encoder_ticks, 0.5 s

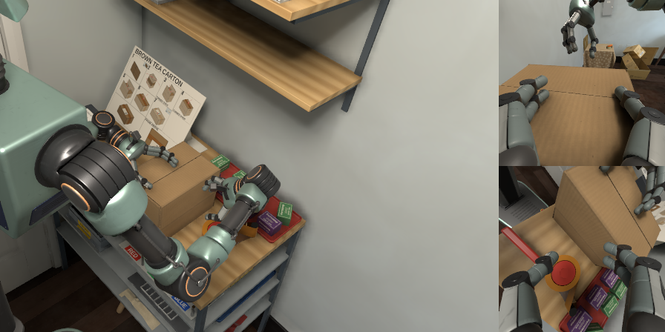R joints 13 25 93 65 -101 -36, 475 -231 199, 0 63 -78, 68 57 46, 67, tips 0 -44 146, 12 40 147, -12 40 147. L joints 7 -10 84 64 -86 -3, 469 -51 203, 6 -96 -28, -100 -4 -9, 100, tips 0 59 145, 12 -58 146, -12 -58 146. Torso joints 911. Base. Camera -311 -688 1178, 68 31 -67, 53 -83 16
2190,2332,3110,2789,900,1639,67,0,-44,146,12,40,147,-12,40,147,2127,1938,3008,2779,1069,2015,100,0,59,145,12,-58,146,-12,-58,146,911,0,0,2048

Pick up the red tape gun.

2092,2383,3204,2713,939,1358,62,0,-40,146,12,39,147,-12,39,147,2125,1939,3002,2769,1073,1997,100,0,60,146,12,-58,146,-12,-55,147,910,0,0,2048
